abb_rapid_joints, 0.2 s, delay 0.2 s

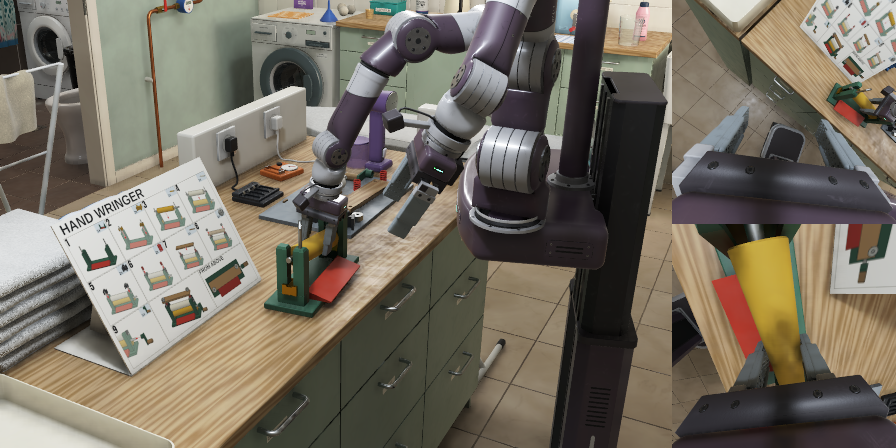R joints -24 24 56 72 -16 22 141, 450 -40 93, 16 -4 -99, 97 -20 17, 44. L joints 73 -10 0 141 39 49 95, 232 377 364, 49 -5 -87, 20 -97 16, 94. Torso joints 850. Base. Camera 111 1504 836, 17 -90 -40, -98 -19 0
T_ROB_R: MoveAbsJ [-24.1,23.5,55.7,72.2,-16.2,21.6,140.5], vmax, fine, tool0;
T_ROB_R: g_MoveTo 43.5;
T_ROB_L: MoveAbsJ [72.6,-9.6,0.1,140.9,39.4,49.2,95.0], vmax, fine, tool0;
T_ROB_L: g_MoveTo 94.0;
Set_torso [850.4];
Set_base [0.0,0.0,0.0];

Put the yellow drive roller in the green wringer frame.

T_ROB_R: MoveAbsJ [-23.9,23.4,55.5,72.7,-15.3,21.2,139.0], vmax, fine, tool0;
T_ROB_R: g_MoveTo 33.4;
T_ROB_L: MoveAbsJ [72.7,-9.6,0.1,140.9,39.4,49.2,94.9], vmax, fine, tool0;
